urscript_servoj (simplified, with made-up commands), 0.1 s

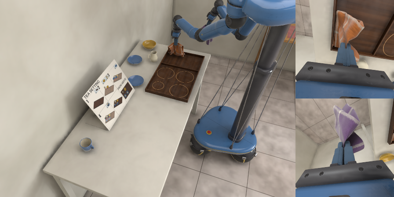R joints 15 11 110 5 -106 -20, 525 -319 204, 28 1 -96, -11 99 -2, 7. L joints -21 42 50 0 -92 42, 629 8 132, 0 0 -100, -36 93 0, 3. Torso joints 767. Base. Camera -421 1498 1306, 48 -51 -72, -74 -67 -2
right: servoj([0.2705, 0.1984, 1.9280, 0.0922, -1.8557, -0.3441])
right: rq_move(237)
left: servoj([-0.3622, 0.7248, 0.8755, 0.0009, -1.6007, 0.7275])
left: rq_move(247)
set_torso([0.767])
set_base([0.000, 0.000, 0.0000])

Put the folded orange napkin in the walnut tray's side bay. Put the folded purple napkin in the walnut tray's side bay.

right: rq_move(241)
left: servoj([-0.3329, 0.6673, 0.9126, 0.0004, -1.5781, 0.6979])
left: rq_move(242)
set_base([0.000, 0.000, -0.0002])
